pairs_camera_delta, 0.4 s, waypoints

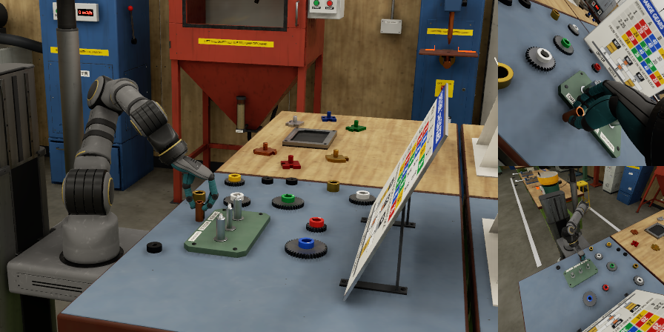R -108 83 1514, -2 96 29, 99 6 -15, 15, tips 13 26 104, 20 53 105, 5 52 105. Base. Camera 558, 1 -96 -29

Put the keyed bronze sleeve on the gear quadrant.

position x=+0 y=+0 z=+0 grip=-15 thumb thumb_x=+1 thumb_y=+10 thumb_z=-3 index index_x=-1 index_y=-6 index_z=-2 middle middle_x=+0 middle_y=-4 middle_z=-1 | base forward=+0 left=+0 turn_left=+0.0
